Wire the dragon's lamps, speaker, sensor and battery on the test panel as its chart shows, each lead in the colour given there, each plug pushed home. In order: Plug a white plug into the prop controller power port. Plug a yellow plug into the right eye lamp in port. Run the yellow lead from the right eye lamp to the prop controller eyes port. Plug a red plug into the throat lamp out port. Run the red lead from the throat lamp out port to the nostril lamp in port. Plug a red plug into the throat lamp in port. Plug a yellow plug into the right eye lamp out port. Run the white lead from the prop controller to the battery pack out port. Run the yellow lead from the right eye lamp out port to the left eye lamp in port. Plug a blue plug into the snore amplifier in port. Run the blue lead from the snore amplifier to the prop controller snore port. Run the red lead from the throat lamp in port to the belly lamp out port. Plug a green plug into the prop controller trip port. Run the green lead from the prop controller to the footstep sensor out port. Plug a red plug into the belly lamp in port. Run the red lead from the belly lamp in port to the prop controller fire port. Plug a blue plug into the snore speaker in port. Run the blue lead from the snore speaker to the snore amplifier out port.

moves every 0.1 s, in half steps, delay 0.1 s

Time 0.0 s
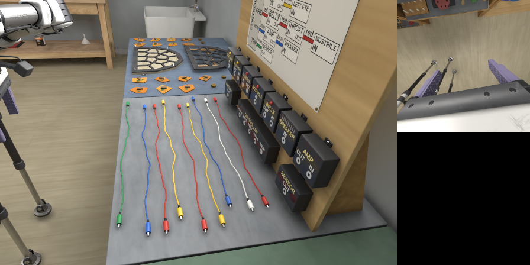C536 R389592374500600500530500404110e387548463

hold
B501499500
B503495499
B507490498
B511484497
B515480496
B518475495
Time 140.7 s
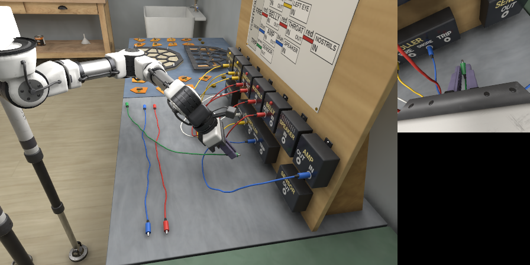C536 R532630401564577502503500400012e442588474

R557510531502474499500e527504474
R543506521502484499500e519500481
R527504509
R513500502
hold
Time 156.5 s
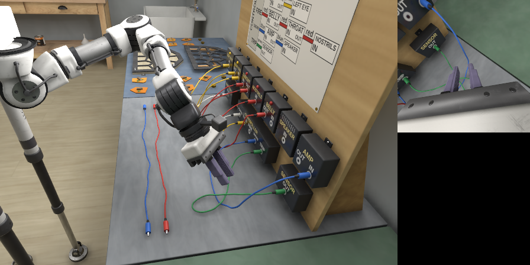C536 R519613357556576468451500413022e453558458

R435492479500540500500e477500528
R434498480501538502500e481506523
R435504479501538502500e485510521
R437512478500538500500e490518518
R439520477500538500500e495524515
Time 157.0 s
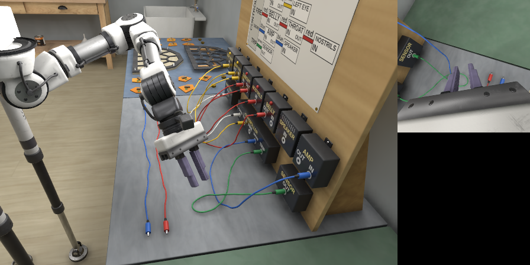C536 R502612352542577452424500435022e448558465

R439526477498538501500e497528511
R446536477500538500500e502534508
R451544478500538500500e507540503
R461550482501538502500e510546501
R470554486501536502500e511548498
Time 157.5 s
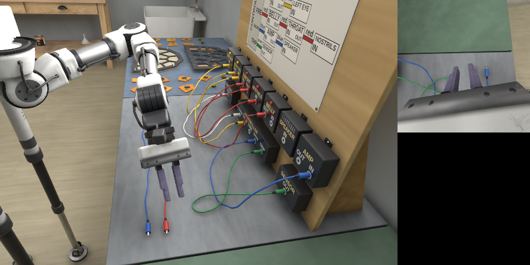C536 R488621346524576440407501464022e448565467

R480544491500528500500e508540498
R490532495500520500500e504530502
R496516498e503514498
hold
hold
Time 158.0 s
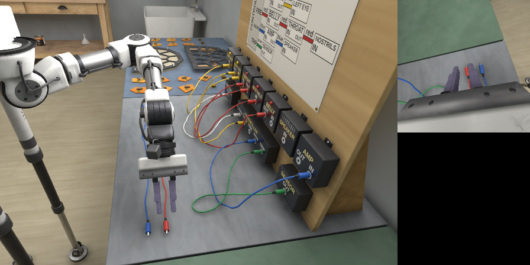C536 R484629344512577437402500481022e449574467

R500498500
hold
hold
R498518501
R498536501
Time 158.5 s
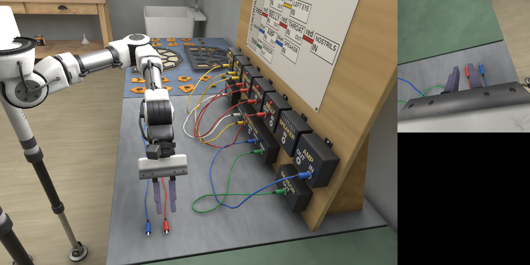C536 R484629344512577437402500481022e449574467

R497552502
R496558500e503526498
R497548499
R500530500
hold
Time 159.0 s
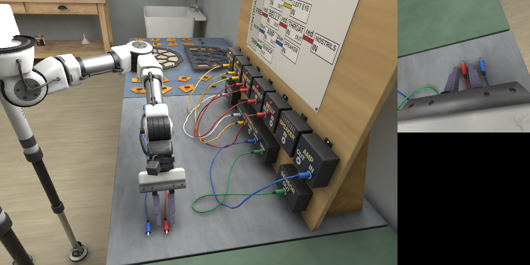C536 R484641344512577437402500481022e450580467

hold
hold
R499500498500500500478
hold
hold
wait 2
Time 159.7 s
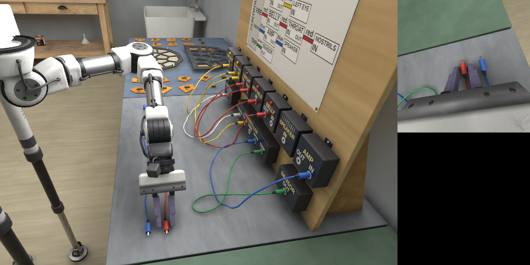C536 R484642344512577437402500481022e450581467

hold
hold
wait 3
R501490502
R504480502500498500500
R510462505500488500500
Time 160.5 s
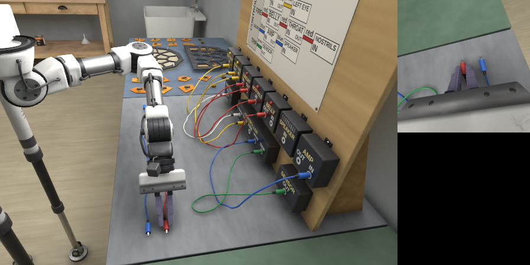C536 R484641344512577437402500481011e450581467

R522448510500480500500e495462503
R532440518500470500500e489454509
R541440524500466500500e488454507
R545444531500462500500
R547448539500462500500
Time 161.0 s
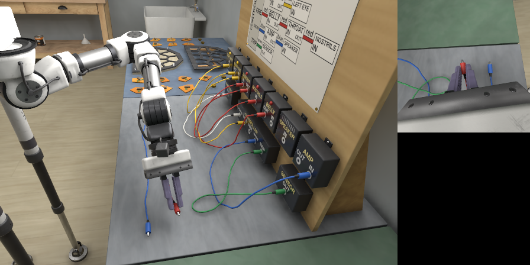C536 R491628349526577441409500460011e448572468

R548454543500460500500
R550456547499460498500
R549460550499460498500e484470508
R547464551500462500500e484464505
R548466552500462500500
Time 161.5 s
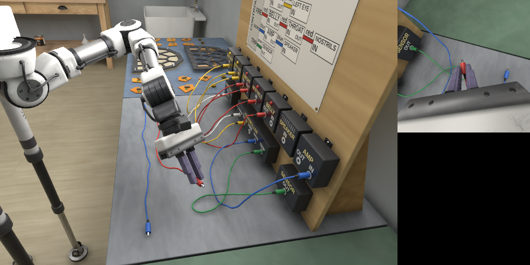C536 R504616360545576454428500430011e444564471

R548470555500462500500
R549472557500460500500
R549472557500460500500
R549474557500462500500e495476496
R548478560500462500500e496474493
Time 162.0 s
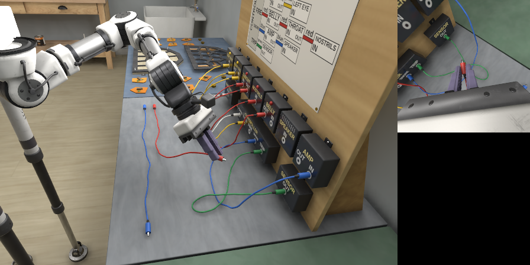C536 R516609374558577471456500410011e441558472

R549480561500460500500e499476491
R550482559500460500500e504482488
R550482559502462499500e508484486
R550484559502462499500e509486485
R552486558500462500500e515488482
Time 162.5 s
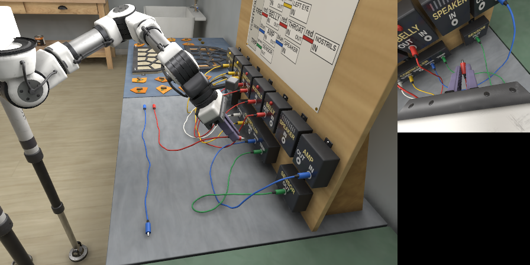C536 R529604390564577493489500401011e441553469

R552488555500462500500e522506482
R553492548500466500500e529526482
R549498538500472500500e527528483
R540500523502484499500e520512483
R525498510502492499500
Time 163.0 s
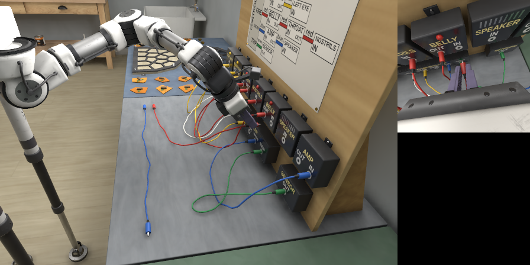C536 R542602401563577511518500402011e447555465

R511498503
R504500502
hold
hold
R504500500
R509500499
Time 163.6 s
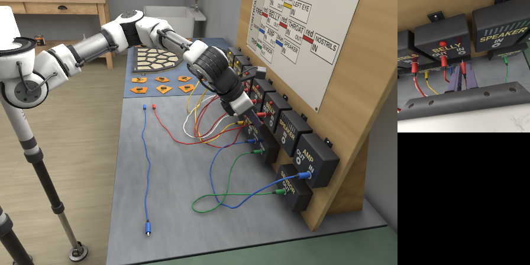C536 R545602402563577513519500402011e448556463

R516500500
R522500501
R523500503
R521500504
R521500504
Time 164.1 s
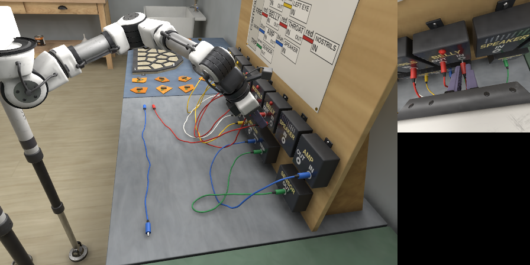C536 R549602402563577513519500402011e450557461

R522500505
R522500505
R522500505
hold
hold
